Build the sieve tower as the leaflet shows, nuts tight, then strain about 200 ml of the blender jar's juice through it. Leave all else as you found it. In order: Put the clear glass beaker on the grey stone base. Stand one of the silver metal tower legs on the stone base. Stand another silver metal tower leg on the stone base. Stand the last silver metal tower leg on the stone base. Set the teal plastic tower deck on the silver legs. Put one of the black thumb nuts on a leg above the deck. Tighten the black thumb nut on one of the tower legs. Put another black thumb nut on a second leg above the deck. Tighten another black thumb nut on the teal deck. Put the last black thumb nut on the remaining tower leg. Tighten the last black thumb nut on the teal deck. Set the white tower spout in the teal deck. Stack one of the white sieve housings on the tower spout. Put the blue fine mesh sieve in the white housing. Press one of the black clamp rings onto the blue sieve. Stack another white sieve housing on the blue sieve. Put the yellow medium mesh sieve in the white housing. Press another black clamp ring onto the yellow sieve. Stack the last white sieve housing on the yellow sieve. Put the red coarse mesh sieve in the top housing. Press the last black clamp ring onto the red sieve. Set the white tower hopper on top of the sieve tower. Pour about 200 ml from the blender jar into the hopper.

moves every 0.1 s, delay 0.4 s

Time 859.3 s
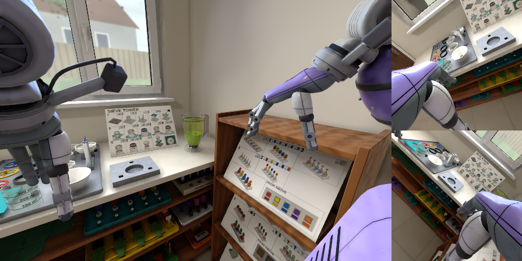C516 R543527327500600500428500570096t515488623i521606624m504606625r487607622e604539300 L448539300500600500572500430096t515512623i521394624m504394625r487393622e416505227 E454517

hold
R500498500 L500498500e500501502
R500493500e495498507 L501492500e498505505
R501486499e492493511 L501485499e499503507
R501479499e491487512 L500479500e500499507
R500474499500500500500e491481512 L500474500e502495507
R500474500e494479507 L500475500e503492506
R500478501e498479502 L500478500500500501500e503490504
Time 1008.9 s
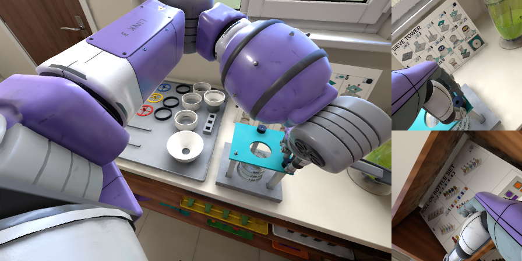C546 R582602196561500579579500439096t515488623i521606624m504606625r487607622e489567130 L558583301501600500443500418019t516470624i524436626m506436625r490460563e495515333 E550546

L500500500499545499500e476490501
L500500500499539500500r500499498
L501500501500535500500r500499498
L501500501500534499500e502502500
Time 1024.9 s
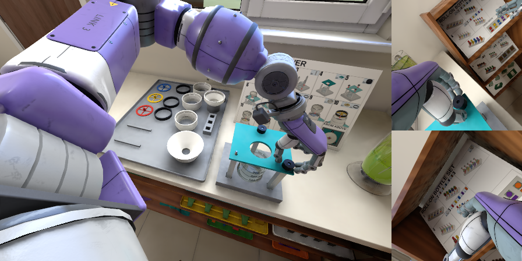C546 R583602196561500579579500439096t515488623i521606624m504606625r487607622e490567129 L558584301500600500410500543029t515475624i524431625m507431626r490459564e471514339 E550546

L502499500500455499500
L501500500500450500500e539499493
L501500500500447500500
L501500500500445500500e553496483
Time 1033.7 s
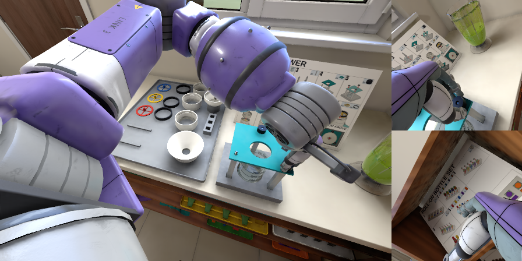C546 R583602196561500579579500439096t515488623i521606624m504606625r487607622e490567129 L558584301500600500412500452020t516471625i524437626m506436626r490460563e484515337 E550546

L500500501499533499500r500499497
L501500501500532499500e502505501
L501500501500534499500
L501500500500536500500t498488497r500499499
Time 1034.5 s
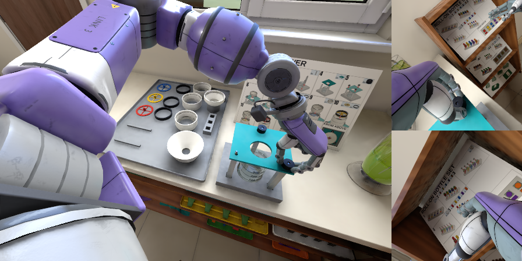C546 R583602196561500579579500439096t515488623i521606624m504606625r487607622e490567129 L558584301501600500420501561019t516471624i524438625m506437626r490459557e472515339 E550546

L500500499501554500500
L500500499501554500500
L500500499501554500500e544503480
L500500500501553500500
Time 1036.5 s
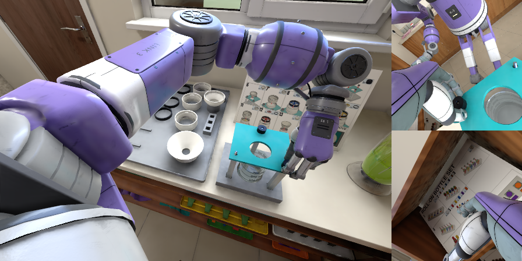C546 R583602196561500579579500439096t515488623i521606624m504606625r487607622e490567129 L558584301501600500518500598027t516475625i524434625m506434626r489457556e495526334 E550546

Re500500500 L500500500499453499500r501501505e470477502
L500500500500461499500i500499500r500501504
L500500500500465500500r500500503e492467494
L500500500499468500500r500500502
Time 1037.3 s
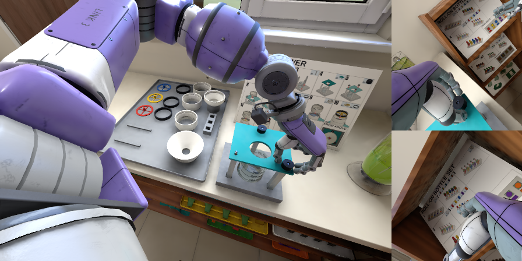C546 R583602196561500579579500439096t515488623i521606624m504606625r487607622e490567129 L558584301501600500411500546029t515475625i524431625m506431626r490460564e472512338 E550546

L502500501500452500500
L502500500500448499500m500501500
L501499500500447500500e546500490
L501499501500446500500e552495484
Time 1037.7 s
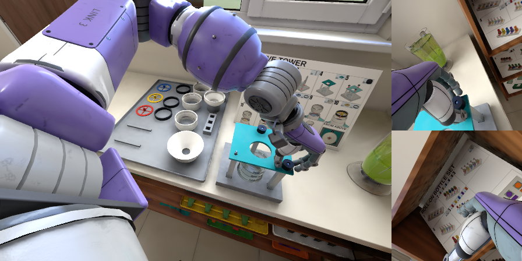C546 R583602196561500579579500439096t515488623i521606624m504606625r487607622e490567129 L558584301500600500400500501029t515475625i524431625m506431626r490460566e471512338 E550546

L500500500500449501500e551493480
L500500500501469501500
L500500500501489501500
L499501500
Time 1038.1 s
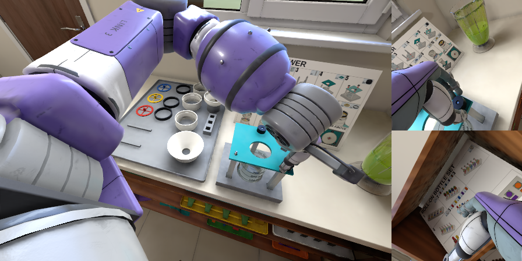C546 R583602196561500579579500439096t515488623i521606624m504606625r487607622e490567129 L558584301501600499427500432029t515475625i524431625m506431626r490460566e484517337 E550546

hold
L500500500500500500500
L500500500
Lt500494500i500504500m500506500
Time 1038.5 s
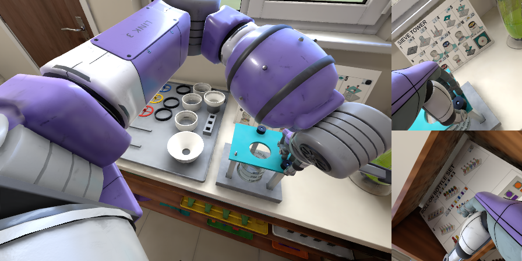C546 R583603196561500579579500439096t515488623i521606624m504606625r487607622e490567130 L558585301501600500457500410029t515475625i524431625m506432626r490460566e498516332 E550546

hold
L500500500500501500500t500494500i500504501m500506500
Lt500500499i500504500m500501499
Li500506500
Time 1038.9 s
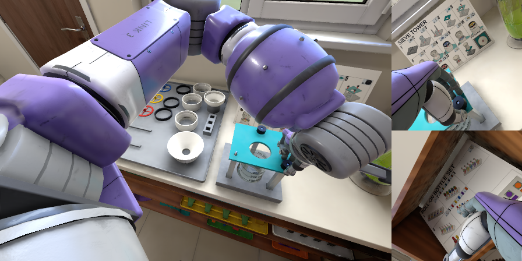C546 R583603196561500579579500439096t515488623i521606624m504606625r487607622e490567130 L558585301501600500458500409029t515475625i524431625m506432626r490460566e498516332 E550546

L500500500500501500500t500496499i500502499m500503499
L501500500500512500500t500491498i499502499m500505499r500500499e490498504
L500500500500531500500t501488498i499503499m500505499r500500497
L499500500500544500500i499504499e459499514
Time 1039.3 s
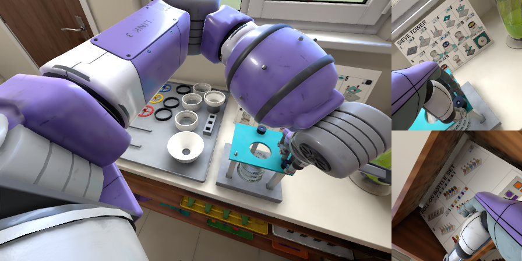C546 R583603196561500579579500439096t515488623i521606624m504606625r487607622e490567130 L558585301501600500457500410021t515472625i524436626m506436626r490460566e498516332 E550546

L499500500500549500500t500490498i499505499m500505498r500500497
L500501500500550500500t499489497i499506498m500506498r500500497e455502511
L500501500500548499500t499488497
L500501500500544499500i499506498m500507497r500500497e475495502
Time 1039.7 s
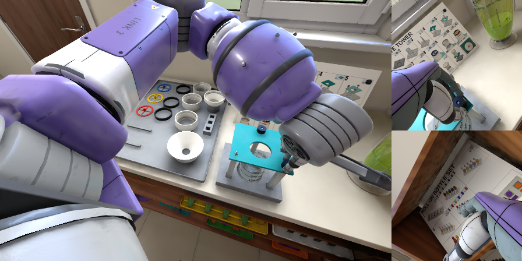C546 R583602196561500579579500439096t515488623i521606624m504606625r487607622e490567130 L558584301500600500432500427019t516470624i524436626m506437626r490460564e492515334 E550546

L500501500499539500500
L501500500500535500500r500499497e496489498
L501500500500533499500m500506498e499499500
L501500500500533499500e501521504
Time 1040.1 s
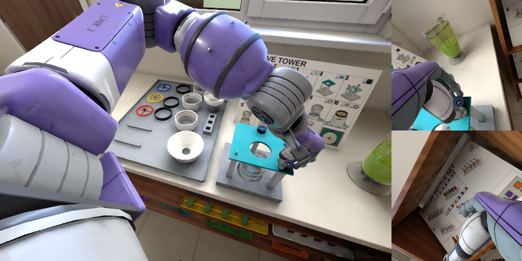C546 R583602196561500579579500439096t515488623i521606624m504606625r487607622e490567129 L558584301500600500401500490019t516470625i524436625m506437626r490460560e474515338 E550546

Re499500500 L501500499500533500500t499487496r500499499e501537507
L500500499500529499500e505534504
L500500499500517499500
hold
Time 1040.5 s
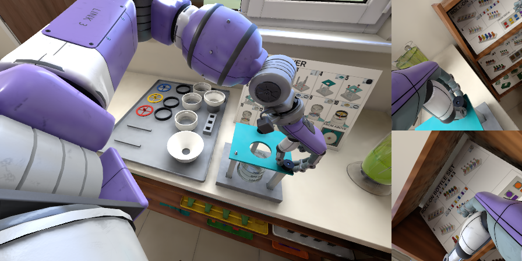C546 R583602196561500579579500439096t515488623i521606624m504606625r487607622e490567129 L558584301501600500411501545019t516471625i523437625m506437625r490459557e471515339 E550546

hold
Lt497487496r500499499
L500500499500505500500t497483495i499507498m500507497
L500500499500517500500t497480494i499509498m500508497
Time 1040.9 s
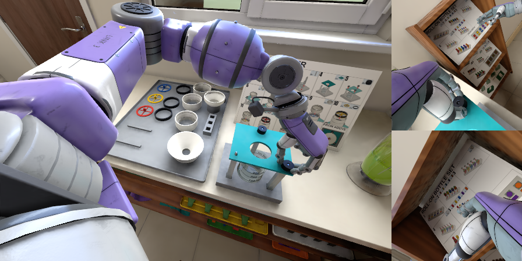C546 R583603196561500579579500439096t515488623i521606624m504606625r487607622e490567130 L558585301501600500426501567019t517471625i523437625m506438625r490458556e472524340 E550546

L499500499500527500500
L500500499500532500500
L500500499500528500500i499509497
L500499499500515500500
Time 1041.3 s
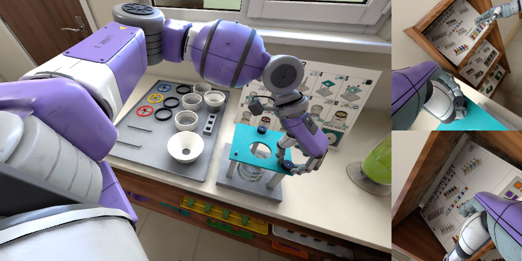C546 R583603196561500579579500439096t515488623i521606624m504606625r487607622e490567130 L558585301501600500430501571018t517471624i523437625m506438625r490457556e472525340 E550546

Lt495480494
hold
L499500499500501500500t494480493
hold
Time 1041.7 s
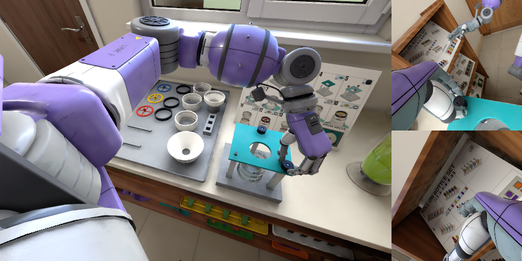C546 R583603196561500579579500439096t515488623i521606624m504606625r487607622e490567130 L558585301501600499462501593018t518470625i524436626m506438625r490457556e480529339 E550546

hold
L499500499500514500500t493481493
L499499499501527500500e523501495
L500500499501532501500
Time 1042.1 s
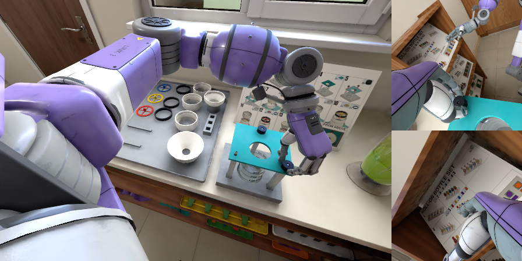C546 R583603196561500579579500439096t515488623i521606624m504606625r487607622e490567130 L558585301501600499464501593018t518470625i524436626m506438625r490457556e480530339 E550546

L499499499500531501500t491481493
L500499499500519500500
hold
L500499499500502500500
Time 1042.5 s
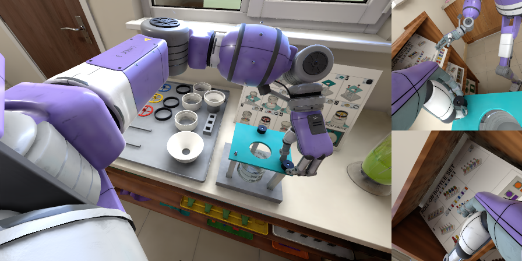C546 R582602196561500579579500439096t515488623i521606624m504606625r487607622e490566129 L558584301501600500487500599018t519470624i524436626m506438626r490457556e485529338 E550546

hold
hold
Lt495485495i499506498m500506497
Lt498495499i500502500m500502500
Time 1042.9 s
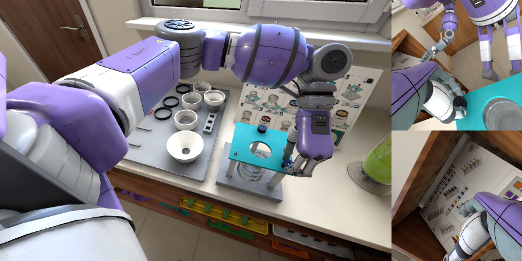C546 R582601196561500579579500439096t515488623i521606624m504606625r487607622e490566129 L558583301501600499509500600018t516470624i524437625m506438626r490457556e492530335 E550546

L499500499501500500500t500501500i500499500m500499500
L499500499501497500500t500501500i500499500m500498500
L500499500500481500500t499501500i500498500m500498500e485495505
L500499500499464500500t499501500i500497500m500497500
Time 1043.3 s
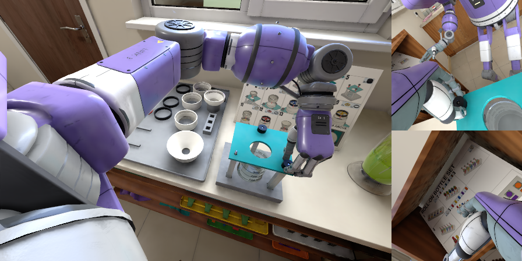C546 R582601196561500579579500439096t515488623i521606624m504606625r487607622e490566129 L558583301501600499510501600018t516470624i524437625m506438626r490457556e492530335 E550546

L499499501499456500500t499504499i500494500m500493500r500501502
L499500500499455500500t500506499i500493500m500492500r500501505e463491508
L500499500500455500500t500505500r500501505
L500499500500458500500t500502500r500501505
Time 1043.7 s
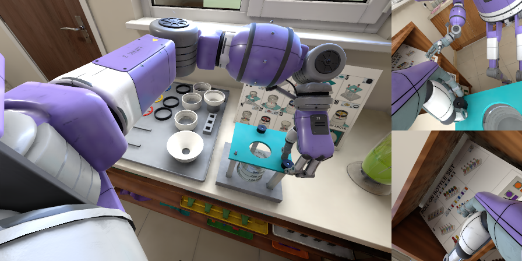C546 R583602196561500579579500439096t515488623i521606624m504606625r487607622e490567130 L558584301501600500491500600024t516474625i524435625m506436626r490457556e489530337 E550546

L500498500499474500500m501499499r500501505e487486500
L500499499499490500500r500501504
Li499500500r500501503
hold
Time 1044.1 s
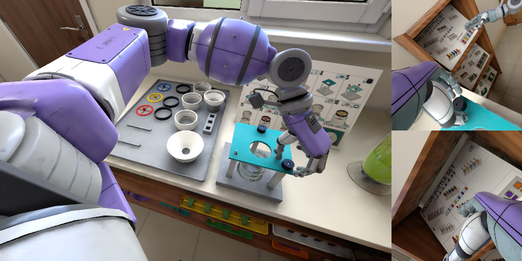C546 R583601196561500579579500439096t515488623i521606624m504606625r487607622e490567129 L558583301501600500432500573037t515480624i524428625m506428626r490458560e474525340 E550546

L500498501
L500487501
L500478500
L500483499
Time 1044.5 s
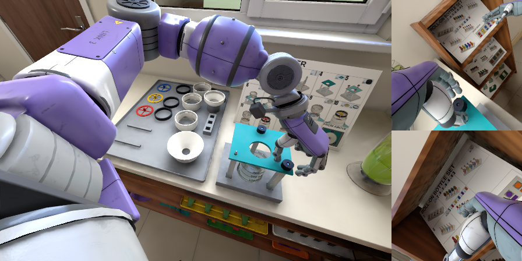C546 R583602196561500579579500439096t515488623i521606624m504606625r487607622e490567130 L558583301501600500421501561037t515479624i524428626m507427625r490460565e471522340 E550546

hold
L500499500
hold
hold
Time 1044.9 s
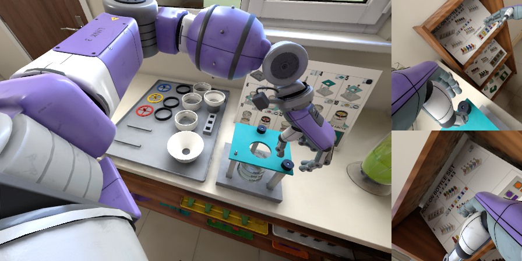C546 R583602196561500579579500439096t515488623i521606624m504606625r487607622e490567130 L558578301501600500421501561037t515479624i523428625m507427625r490460566e470521340 E550546

B498502498
B497506494
B495511489
B493516484
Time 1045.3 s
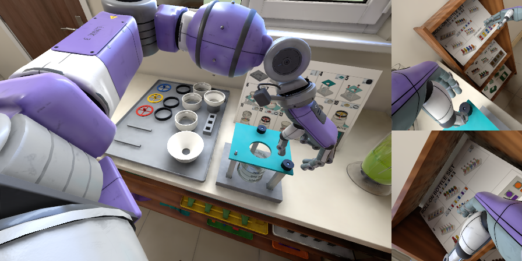C546 R583602196561500579579500439096t515488623i521606624m504606625r487607622e490567130 L558577301501600500421501561037t515479624i523428625m507427625r490460566e470520340 E550546

B491520480
B489523477
B488526474
B486530470
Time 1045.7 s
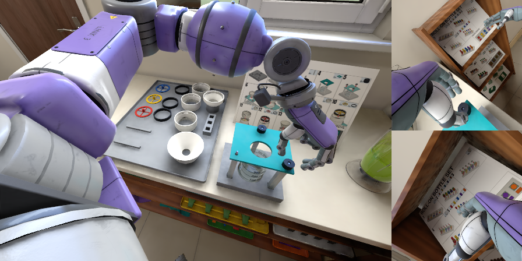C546 R583602196561500579579500439096t515488623i521606624m504606625r487607622e491567129 L558577301500600500421500561037t515479624i523428625m507427625r490460566e470520339 E550546

B485532467
B484535464
B484537464
B484538463
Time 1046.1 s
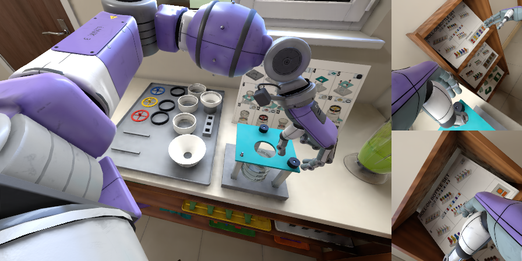C546 R583602196561500579579500439096t515488623i521606624m504606625r487607622e492567129 L558577301501600500421500561037t515479624i523428625m507427625r490460566e470520339 E550546

B483538461
B483539460
B483539461
B483538463
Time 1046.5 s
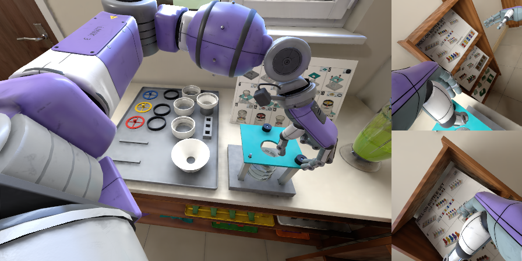C546 R583602196561500579579500439096t515488623i521606624m504606625r487607622e493567129 L558577301501600500421501561037t515479624i523428625m507427625r490460566e471520339 E550546

B484536464
B485533467
B486531469
B487529471
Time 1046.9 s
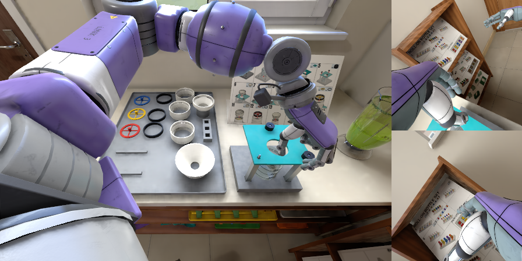C546 R583602196561500579579500439096t515488623i521606624m504606625r487607622e494567129 L558577301501600500421501561037t515479624i523428625m507427625r490460566e471520339 E550546

B489525475
B490522478
B492517482
L500500500 B494512487
